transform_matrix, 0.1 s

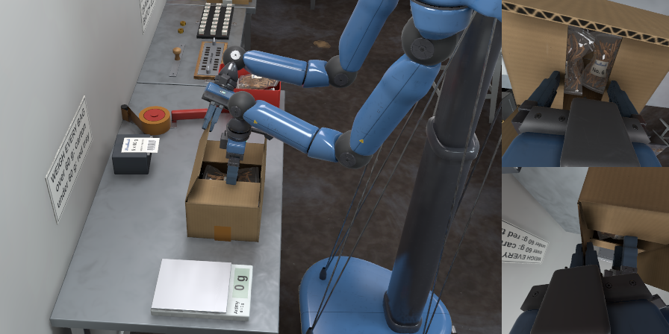R 568 -108 1015, 34 68 -65, -91 8 -40, 7. L 491 12 954, 10 0 -100, -9 -100 0, 94. Base. Camera 470 1382 2112, -2 -77 -64, -100 0 2
right matrix: 0.215 -0.914 0.345 0.568 -0.731 0.083 0.678 -0.108 -0.648 -0.398 -0.650 1.015; gripper: 0.007
left matrix: 0.991 -0.089 0.100 0.491 -0.089 -0.996 -0.004 0.012 0.100 -0.004 -0.995 0.954; gripper: 0.094
base: 0.000 0.000 0.000

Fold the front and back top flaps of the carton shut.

right matrix: 0.364 -0.794 0.488 0.552 -0.743 0.069 0.666 -0.107 -0.562 -0.605 -0.564 1.004; gripper: 0.000
left matrix: 0.990 -0.093 0.110 0.491 -0.093 -0.996 -0.008 0.012 0.110 -0.002 -0.994 0.955
